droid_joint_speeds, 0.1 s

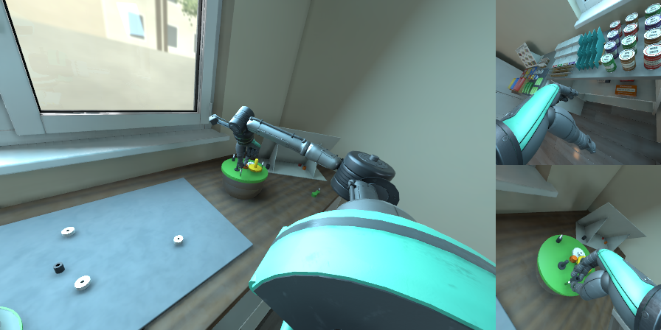R joints 79 94 -61 97 52 -91 81, 441 -633 174, 1 -5 -100, 18 -98 5, 5, tips 15 36 124, 24 56 125, 6 55 125, -10 43 56, -22 42 51. L joints 13 54 38 135 49 -115 37, 389 428 212, 0 0 -100, -86 -51 0, 96, tips 15 12 123, 21 -106 124, 4 -106 125, -13 -107 122, -28 -104 102. Torso joints 182. Base. Head -59 20. Camera 141 -80 477, 40 -81 -44, -84 -51 17

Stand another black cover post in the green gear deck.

[-0.02, 0.02, -0.02, 0.01, 0.01, 0.03, 0.01, 1.00, 0.000, 0.000, 0.000, 0.000, 0.000, 0.000, 0.000, 0.000, 0.000, 0.000, 0.000, 0.000, 0.000, 0.000, 0.000, 0.00, 0.00, 0.00, 0.00, 0.00, 0.00, 0.00, 0.00, 0.000, 0.000, 0.000, 0.000, 0.000, 0.000, 0.000, 0.000, 0.000, 0.000, 0.000, 0.000, 0.000, 0.000, 0.000, 0.000, 0.000, 0.000, 0.00, 0.00, 0.00]
